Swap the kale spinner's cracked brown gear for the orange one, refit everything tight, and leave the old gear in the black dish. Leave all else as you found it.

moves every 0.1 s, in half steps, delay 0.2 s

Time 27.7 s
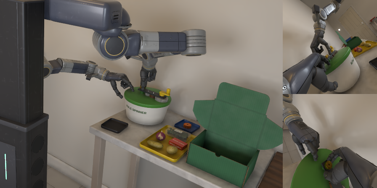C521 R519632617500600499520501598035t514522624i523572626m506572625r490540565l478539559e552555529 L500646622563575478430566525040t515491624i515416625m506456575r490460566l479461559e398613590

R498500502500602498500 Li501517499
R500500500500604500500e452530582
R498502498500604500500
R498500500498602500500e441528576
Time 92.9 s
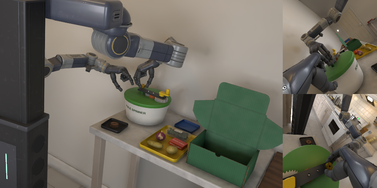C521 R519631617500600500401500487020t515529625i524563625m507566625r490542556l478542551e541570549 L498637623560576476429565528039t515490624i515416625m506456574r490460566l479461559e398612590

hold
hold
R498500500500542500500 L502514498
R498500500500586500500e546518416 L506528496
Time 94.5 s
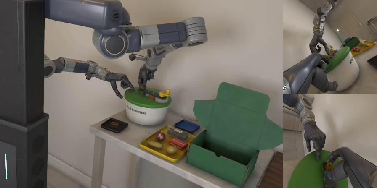C521 R518632617501600500490500600020t514529624i524562625m507566625r490543556l478542551e551540530 L499646623562575476430566528042t515491624i515411625m506456574r490460566l479461559e402611590

R500500498500544500500e499522512 Li500510500
R500500498500556500500t504515496m499489496 Li500511500
R500500500500580500500e488538542
R500500500500598500500 Li501511501
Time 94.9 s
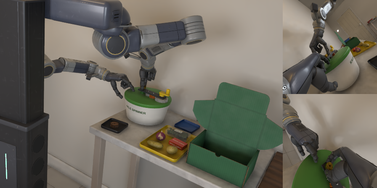C521 R518632617500600500525500597020t514530624i524563625m506566625r490543556l478542551e550544533 L499646623562575476430566528041t515491624i515412625m506456574r490460566l479461559e402611590

R500500500500604500500e463536578
R500500498500604500500 Li501512501
R500500498500604500500e449532576 Li501513500
R500500498500602500500
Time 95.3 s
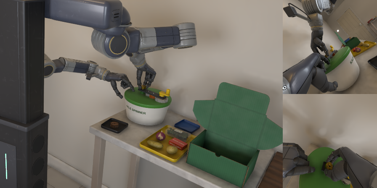C521 R519632618500600501585500553020t516529625i524563625m506565625r490543556l478542551e544552547 L499646623562575476431566528041t515491624i515413625m506456574r490460566l479461559e402611590

R498500498498602500500e443534564 Li501513500
R500500498498602500500 Li501513500
R500500496500602500500 Li501514500
R498500496500602500500e446532542
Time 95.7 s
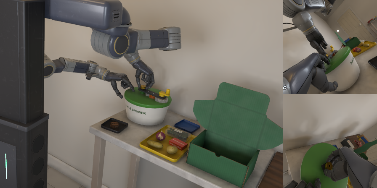C521 R519632618500600500598500478020t516529625i524563625m506565625r490543556l478542551e532559561 L500646623562575476431566528041t515491624i515414625m506456574r490460566l479461559e402611590

R498500496500600500500t500515496
R498500496500582500500t499508498i499496499m500495498 L498514496i501514499
R498500496500548502500t500501500i500499500m500499500 Li501515499
R498500498500498502500t500499500i500501500m500502500
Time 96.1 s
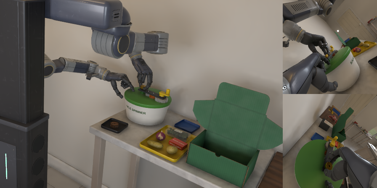C521 R519632618501600500559500419020t516529625i524563625m506565625r490543556l478542551e522566568 L500646623562575476431566528040t515491624i515414625m506456574r490460566l479461559e402611590

R498500498500444500500t500498500i500503500m500503500e520482489
R500500498502408500500t499497500i500503500m500504500
R500498498500398500500t499494499i500506499m500506500r500499502l500499501e547468468 Li501515500
R500498500500398500500m500503500r500498504
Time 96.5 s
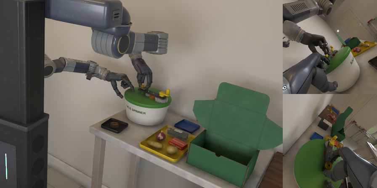C521 R519632617500600500581500441027t517526625i524567626m506568625r490543556l478542551e527563565 L500646623562575476431566528040t515490624i515415625m506456574r490460566l479461559e402611590

R502500500500398500500t499498500r500497505l501498505e550466456
R500500500500398500500t499500500r500499506l501499504 Li501516499
R500498498500398500500e553466438
R500498498500400500500r500500504l500500502e551464432
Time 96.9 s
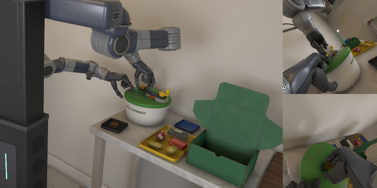C521 R519632617500600500599500515035t515522625i524572625m506571625r490540562l479539555e538556555 L500646623562575476431566528040t515490624i515415625m506456574r490460566l479461559e402611590

R498498498500400500500r500500502
R498498500500400500500m500501500r500500502l500500502e541472426
R500500500500398502500r500500501e533468427
R500500500500410502500l500500502 Li501516499
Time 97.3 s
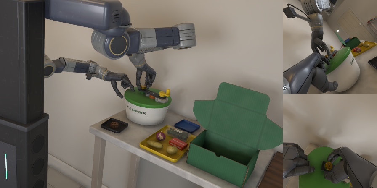C521 R519632617501600499561500580034t515522624i524572625m506571625r490541565l478539558e548549540 L500646623562575476431566528040t515490624i515415625m506456574r490460566l479461559e402611590

R500498500502434500500e509474468
R500498502502450500500l501500501
R498500502500456502500e490456504
R500498502500458502500
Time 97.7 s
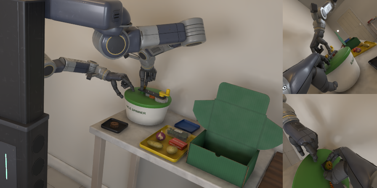C521 R519632617501600500510500600035t515522624i524572625m506572625r490540566l478539559e551542531 L500646623562575476431566528039t515490624i514416625m506456574r490460566l479461559e402611590

R500496502502460500500e502498492
R500498502502460498500e519552477 Li502516500
R498500500500458500500e526586465
R498500498500456500500e519596467
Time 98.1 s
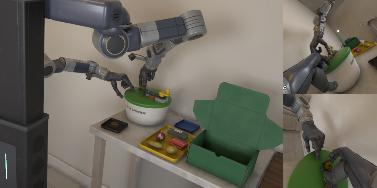C521 R519632617501600500479500598035t515522624i524572625m506572625r490540566l479539560e551542529 L500646623562575476431566528039t515490624i515415625m506456574r490460566l479461559e402611590

R498500498500456500500e509596476
R498500500500442500500e496610490
R498498500500426500500e481616513
R498500500500414498500
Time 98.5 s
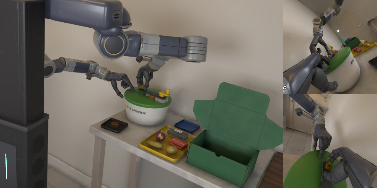C521 R519632617500600500445500584035t515522624i524572625m506572625r490540566l479539560e554564524 L500646623562575476431566528039t515490624i515416626m506456574r490460566l479461559e402611590

R498502498500404498500 Li501515499
R498500500500398498500t500505500i499497500m500496500
R498500500498396500500
R498498500498414500500t500505500i500497500m500496500e450476592
